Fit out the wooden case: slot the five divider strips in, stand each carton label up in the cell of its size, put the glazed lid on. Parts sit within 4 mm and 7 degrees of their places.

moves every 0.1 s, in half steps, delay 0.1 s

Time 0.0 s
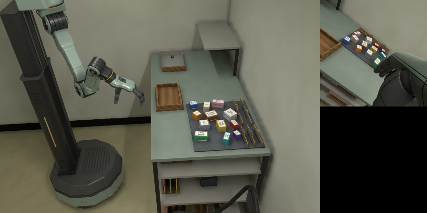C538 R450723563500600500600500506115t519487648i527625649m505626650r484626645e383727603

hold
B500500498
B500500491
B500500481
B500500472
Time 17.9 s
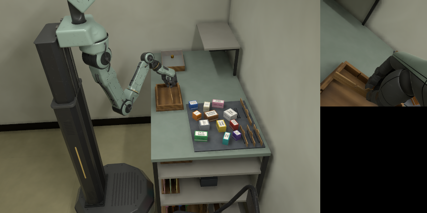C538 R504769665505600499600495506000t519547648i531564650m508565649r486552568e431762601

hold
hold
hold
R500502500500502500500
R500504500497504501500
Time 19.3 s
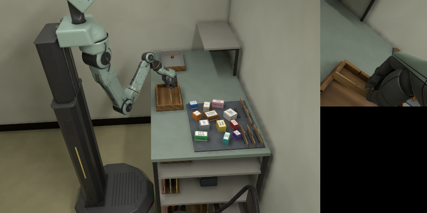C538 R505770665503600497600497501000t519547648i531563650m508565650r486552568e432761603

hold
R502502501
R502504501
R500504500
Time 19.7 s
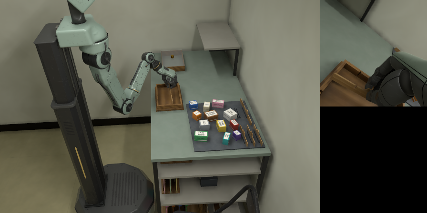C538 R505770665503600497600497501000t519547649i531563650m508565650r486552568e432761603

R498504499
R499504502
R499504502
R499506502
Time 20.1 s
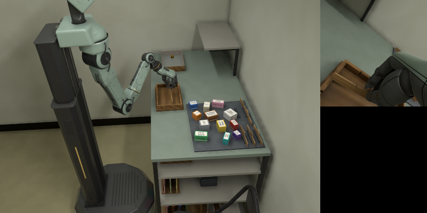C538 R505771665503600497600497501000t519547648i531563650m508565650r486552568e432761603

R500508500
R500510500
hold
hold
hold
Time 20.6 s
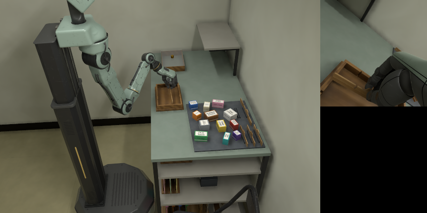C538 R505771665503600497600497501000t519547648i531563650m508565650r486552568e432762602

R499502502
R497496501
R498494499500502500500
R501494498501504498500
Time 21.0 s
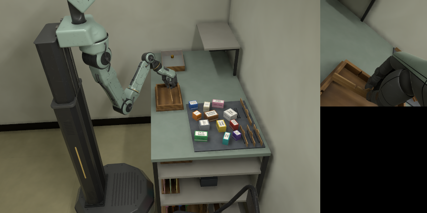C538 R504771665503600497600497500000t519547648i531563650m508566650r486552568e432761603

R501496498500504496500
R498498499500504496500
R498500499500502496500
R501500498501502496500
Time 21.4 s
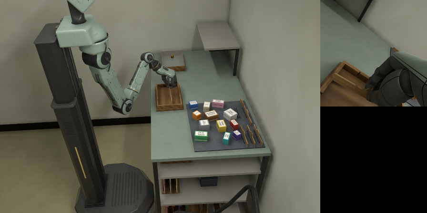C538 R504770665506600497600494498000t519547648i531563650m508566650r486552568e431762603

R501500498501502498500
hold
hold
R499500502498502499500
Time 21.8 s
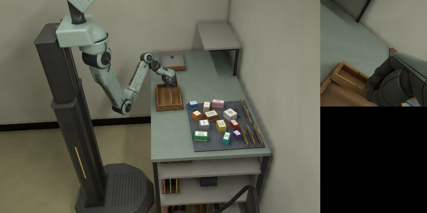C538 R505770665507600497600493497000t519547648i531563650m508566650r486552568e431762602

R499498502496502500500
hold
R500500500
Rt503515495i497491496
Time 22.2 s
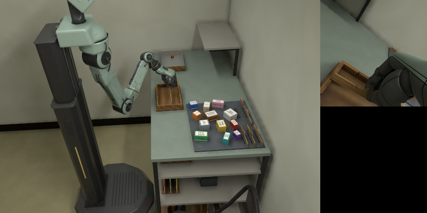C538 R504770665506600495600493496000t519547648i531563650m508566650r486552568e432761603

hold
hold
R500502500
hold
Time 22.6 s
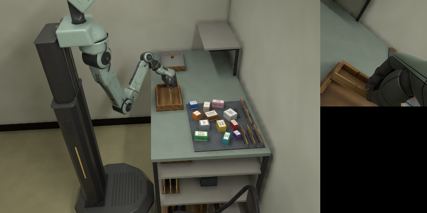C538 R504770665506600495600493496000t519547648i531563650m508566650r486552568e431761603

R500504500
R500504500
R500504500
R502504501
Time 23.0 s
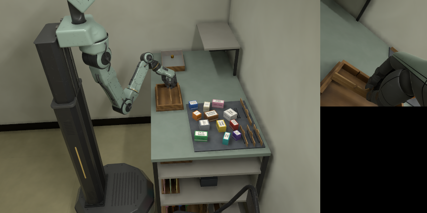C538 R504771665506600495600493496000t519547648i531563650m508566650r486552568e431761603

R502504501
R500504500
R498504499
R500504500
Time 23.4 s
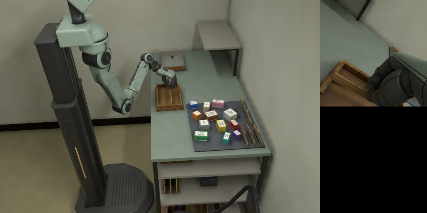C538 R505772665506600495600493496000t519547648i531563650m508566650r486552568e431762603

hold
R500502500
hold
hold
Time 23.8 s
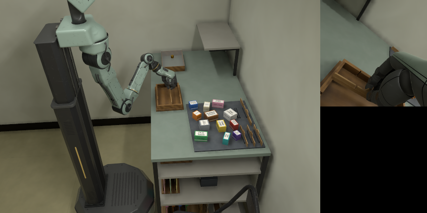C538 R505773665506600495600493496000t519547648i531563650m508566650r486552568e431762603

hold
R500510500t504515495i498492497m499493497
R498520499
R498524499501500498500
R500520500
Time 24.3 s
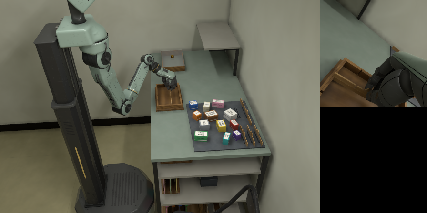C538 R504775665507600495600493496000t519547648i531563650m508566650r486552568e430762601

R500512500
hold
hold
hold
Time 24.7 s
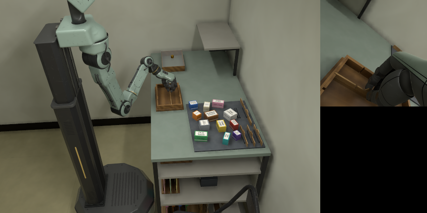C538 R504778665507600496600493496000t519547648i531563650m508566650r486552568e429763600

Rt502508497i499496498m500497498
R500502500t499500500i500499500m500499500
Rt500499500i500501500m500501500
R500502500
Rt501500500i500501500m500501500
R501498498t501499500i500501500m500501500
R501480498t501495500i500505500m500505500r500500501
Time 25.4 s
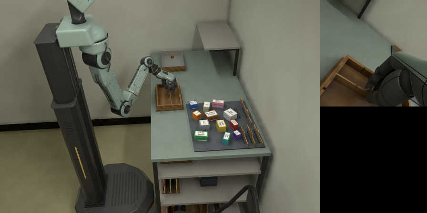C538 R504778665507600496600493496002t519545649i531565650m508567650r486552568e429763600

R503460499t500492500i500509500m500507500r500498505
R521452491498500499500t500494500m500505500r501497508
R545458478494500500500t500497500i500505500r501497508
R574476464492498499500r500499506
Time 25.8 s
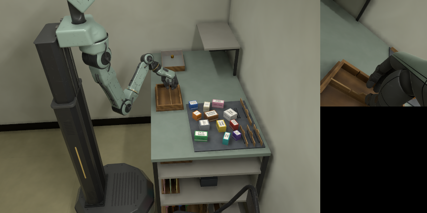C538 R508770663508600494600492496016t519538649i531573650m508573650r487549574e433761604

R594492454490498498500r500500504
R603498449488500498500r500500503
R603498449489500496500
R603500449489498496500
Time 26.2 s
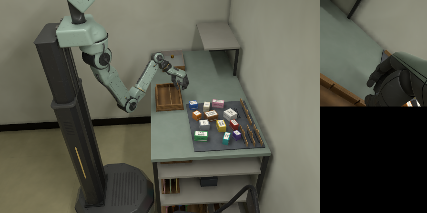C538 R528768653508599486600492498017t520538649i531574650m508573650r487548579e443758605

R601500448489498496500
R603500449489500496500
R605500450489500494500
R603500449489498494500
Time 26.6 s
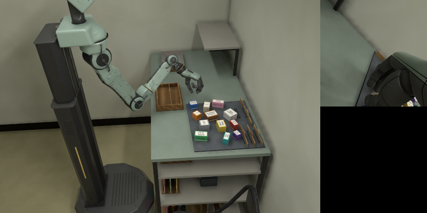C538 R548767642509597479600490499017t520538649i531574650m508573650r487548580e452755605

R603500449489498496500
R603500449489500496500
R603498449489500494500
R603500449489498494500
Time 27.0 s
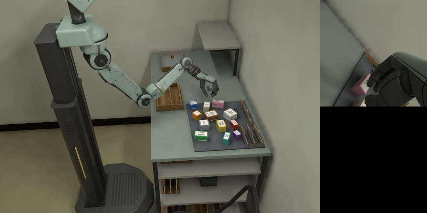C538 R573767628512595470599488500017t520538649i531574650m508573650r487548580e468747604

R603500449489498494500
R603500449489498494500
R602500451489498496500
R597500453491500495500
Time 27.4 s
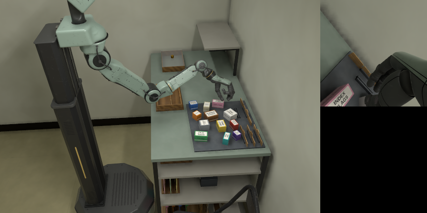C538 R596767616514591462599486503017t520538649i531574650m508573650r487548580e482737603

R592500456491500495500
R579504461491498495500
R568508468493498495500
R557514474495498496500
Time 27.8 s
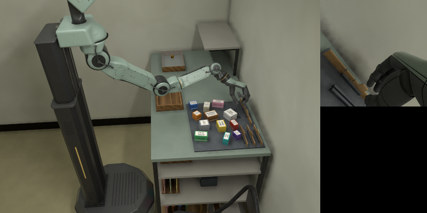C538 R613767607515588456599484503017t520538649i531574650m508573650r487548580e492727602

R538524484
R517534496
R504526500
R500508500499500497500
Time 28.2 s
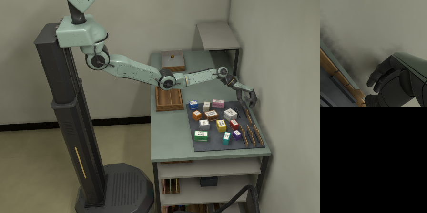C538 R622773603517587454599484504017t520538649i531574650m508573650r487548580e500717601

hold
hold
hold
R502516501t500504500i500495500m500496500
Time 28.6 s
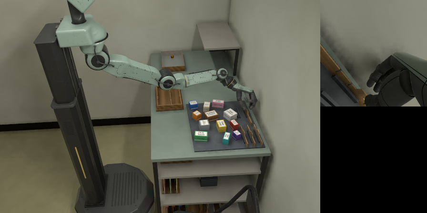C538 R622773603517587454598482504017t520538649i531574650m508573650r487548580e499717601

R502528501t500505500i500494500m500494500
R500530500t500505500i500493500
R500528500t500505500i500493499m500494499
R500516500t500505500i500493499m500494499
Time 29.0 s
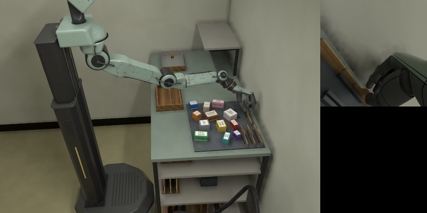C538 R622779603517587453598483504006t520543649i531568651m508568650r487548580e501714602

Rt500505500m500495500
Rt500502499i500499500m500499500
Rt501508497i499498499m500498498r500500498
Rt501514494i498495497m500495496r500500496
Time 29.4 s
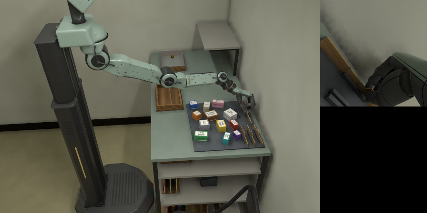C538 R622780603518587454598482504001t520545649i531564650m508565651r487548580e501714602

R500498500t501516494i498494497m500493496
R500484500i498493497r500500496
R500470500m499493497r500500497
R500478500t502514496r500500497
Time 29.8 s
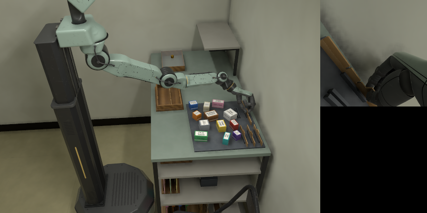C538 R622779603518587454598482504000t520547648i530563649m509565649r487548575e501715602

R498494499i499493498r500501497
hold
Rr500501497
R500498500
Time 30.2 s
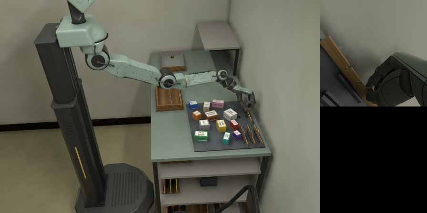C538 R622776603517587454598483504000t520547648i531564650m508565649r487549572e500716601

R500492500r500501497
R500484500e500486500
R500476500e500472500
R500466500r499501499e500462500
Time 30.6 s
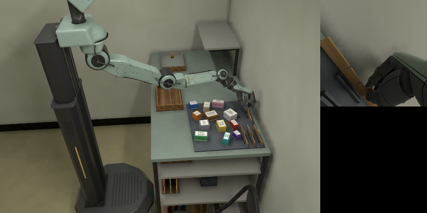C538 R622774603517587454598483504000t520547649i531564650m508565650r487550568e500715601

R498458499e500462500
R500448500e498462499
R500452500e498462499
R500458500e500460500
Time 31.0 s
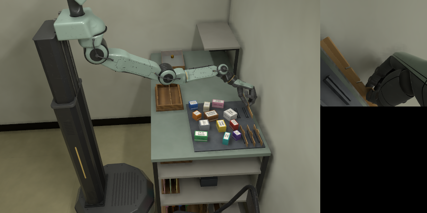C538 R622765603518587454598482504000t520547649i531564650m508565650r486551567e500707601

R500460500e500460500
R500460500e500462500
R500462500e500462500
R500464500e500462500
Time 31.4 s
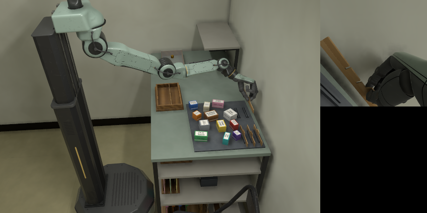C538 R622754603518587454598482504000t520547649i531564650m508565650r486551567e500696601

R500464500e500462500
R500464500e500462500
R500460500e498464499
R498460499e498464499
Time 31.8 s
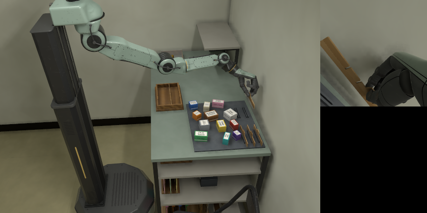C538 R622747603518587454598482504000t520547649i531564650m508565650r486551567e500690601

R498460499e500460500
R500460500e500458500
R500460500e500458500
R500460500e500458500
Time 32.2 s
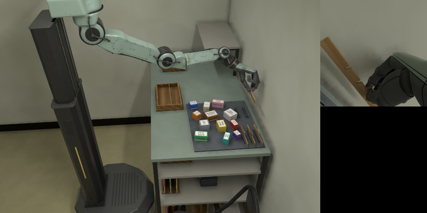C538 R622738603518587454598482504000t520547649i531564650m508565650r486551567e500681601

R500460500e500458500
R500460500e500460500
R500460500e500460500
R500460500e500460500
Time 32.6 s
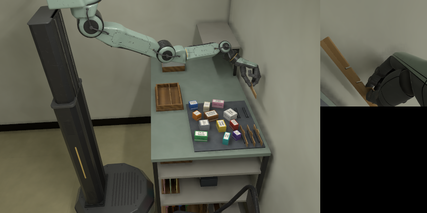C538 R622728603518587454598482504000t520547649i531564650m508565650r486551567e500670601

R500464500e500460500
R500472500e503458499
R500482500e503468499
Re500488500
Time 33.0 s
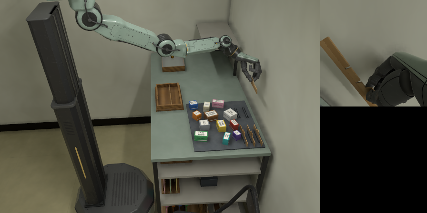C538 R622722603518587454598482504000t520547649i531564650m508565650r486551567e500663601

hold
hold
hold
hold
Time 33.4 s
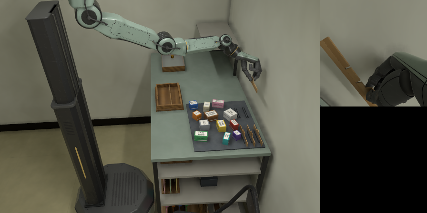C538 R622721603517587454598483504000t520547649i531564650m508565650r486551567e500662601

R487502506502490501500
R472508511502482501500
R463512512500478500500
R458512514500474500500
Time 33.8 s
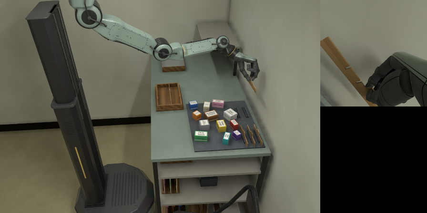C538 R617723605522587456597483515000t520547649i531564650m508565650r486551567e492673599

R452514518499468502500
R449516521499464502500
R440520524499458502500
R427526528499452502500
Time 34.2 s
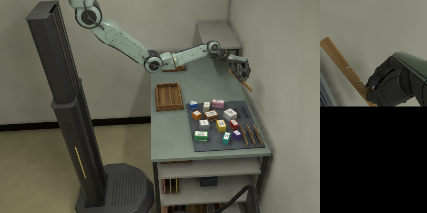C538 R608725610531587462591483538000t520547649i531564650m508565650r486551567e483684595

R420526532501446503500
R417526533501444503500
R420528532501444503500
R420528532501444503500
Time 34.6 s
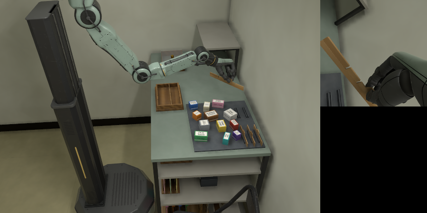C538 R589732619544587479565485575000t520547649i531564650m508565650r486551567e464699588

R420528532499442502500
R421530534499442502500
R421530534500442504500
R421528532500442504500
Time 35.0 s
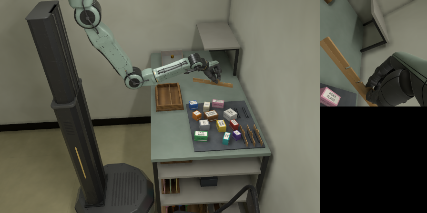C538 R573737626549587497532485593000t520547649i531564650m508565650r486551567e457703585

R421528532499442504500
R421530532499444504500
R423530533499444504500
R423530533499442504500
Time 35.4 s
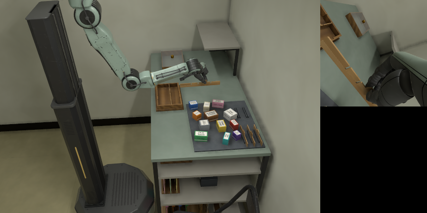C538 R556743634546588516490487599000t520547649i531564650m508565650r486551567e453704583

R423528535499442502500
R423528535499442502500
R423528535499442504500
R423528535497442503500
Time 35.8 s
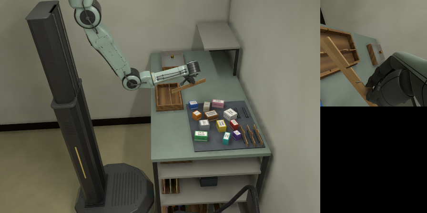C538 R536750644533588535445488582000t520547649i531564650m508565650r486551567e454704585

R425528536497442503500
R425528536499442502500
R425528536499442502500
R425528536497442501500
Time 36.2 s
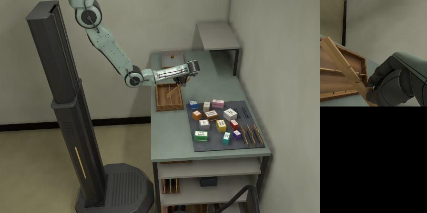C538 R519756652516588545415489551000t520547649i531564650m508565650r486551567e456702590

R424526537497442501500
R424528537497444501500
R431528536497446501500
R436528533497450501500
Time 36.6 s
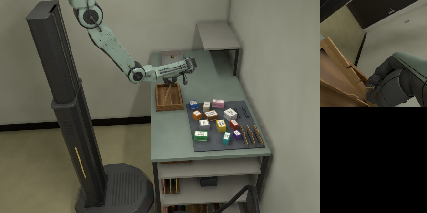C538 R504761660499588547402490516000t520547649i531564650m508565650r486551567e458700596

R455532523500466500500
R479538511500484500500
R493528502
hold
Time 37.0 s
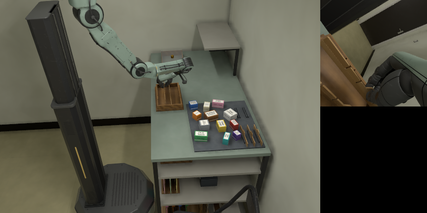C538 R495769664489589545401490494000t520547649i531564650m508565650r486551567e460698603

hold
hold
R500500500
hold
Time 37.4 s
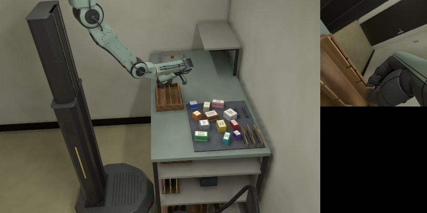C538 R495769664489589545401490495000t520547649i531564650m508565650r486551567e460698603

hold
R501502498
R501504498498498499500
R501504498
R501504498496498500500
